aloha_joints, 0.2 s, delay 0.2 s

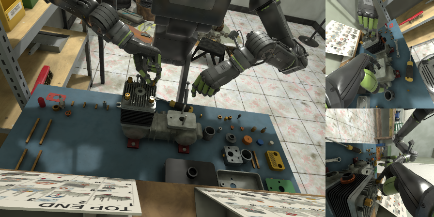R joints 53 68 -69 129 95 -33 -85, 392 -114 218, 63 34 -70, -42 90 6, 0, tips 9 40 122, 17 58 121, 7 45 62, -10 43 56, -22 42 51. L joints 40 40 -46 124 67 -77 -8, 370 72 182, 0 0 -100, -31 95 0, 39, tips 15 -10 124, 15 -84 125, 7 -43 74, -10 -40 66, -21 -39 60. Torso joints 454. Base. Camera 892 -154 662, -66 13 -74, -1 98 18
[0.703, 0.703, -0.809, 2.162, 1.175, -1.343, -0.140, 0.41, 0.015, -0.010, 0.124, 0.015, -0.084, 0.125, 0.007, -0.043, 0.074, -0.010, -0.040, 0.066, -0.021, -0.039, 0.060, 0.929, 1.191, -1.196, 2.251, 1.654, -0.570, -1.475, 0.00, 0.009, 0.040, 0.122, 0.017, 0.058, 0.121, 0.007, 0.045, 0.062, -0.010, 0.043, 0.056, -0.022, 0.042, 0.051, 0.454, 0.000, 0.000, 0.000]

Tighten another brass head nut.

[0.703, 0.704, -0.808, 2.161, 1.176, -1.341, -0.142, 0.41, 0.015, -0.009, 0.125, 0.015, -0.084, 0.125, 0.007, -0.043, 0.074, -0.010, -0.040, 0.065, -0.021, -0.039, 0.060, 0.931, 1.187, -1.213, 2.288, 1.478, -0.537, -1.287, 0.00, 0.026, 0.090, 0.082, 0.027, 0.013, 0.089, 0.007, 0.045, 0.062, -0.010, 0.043, 0.056, -0.022, 0.042, 0.051, 0.454, 0.000, 0.000, 0.000]
